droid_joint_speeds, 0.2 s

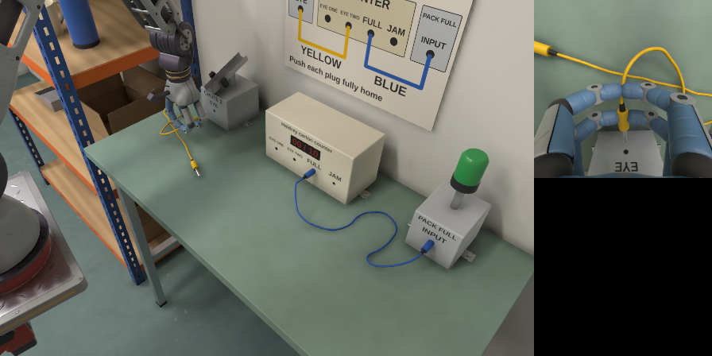R joints -26 42 108 0 30 -71, 757 232 38, 0 0 -100, -12 99 0, 0, tips 18 -7 130, 18 5 130, -18 11 129, -18 -12 129. Torso joints 430. Camera 376 -625 693, 44 59 -68, 79 -61 -1

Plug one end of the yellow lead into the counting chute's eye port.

[0.00, 0.02, -0.01, 0.00, -0.01, -0.08, 1.00, 0.000, 0.000, 0.000, 0.000, 0.000, 0.000, 0.000, 0.000, 0.000, 0.000, 0.000, 0.000, 0.000]
